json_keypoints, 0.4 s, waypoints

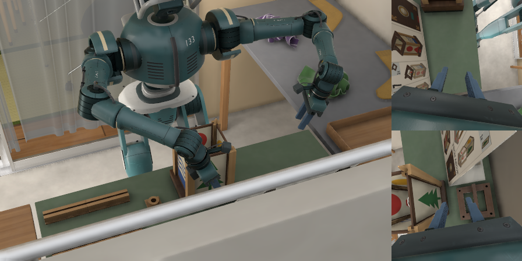R 557 -28 211, -5 41 -91, 100 4 -4, 44. L 384 361 188, -12 -32 -94, -94 34 0, 42. Base. Camera 1559 -474 1378, -70 27 -66, 36 93 0
{"right": {"points": [563.8, -76.6, 320.5, 525.4, -29.2, 212.3, 589.2, -26.5, 209.7]}, "left": {"points": [397.9, 398.7, 301.3, 354.5, 371.3, 188.5, 413.1, 350.0, 188.3]}, "base": [0.0, 0.0, 0.000]}

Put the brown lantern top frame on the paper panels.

{"right": {"points": [621.2, -89.1, 198.1, 590.3, -42.8, 87.1, 654.2, -43.9, 87.2]}, "left": {"points": [398.1, 398.7, 301.2, 354.6, 371.2, 188.3, 413.2, 350.0, 188.2]}, "base": [-0.2, -0.1, 0.000]}
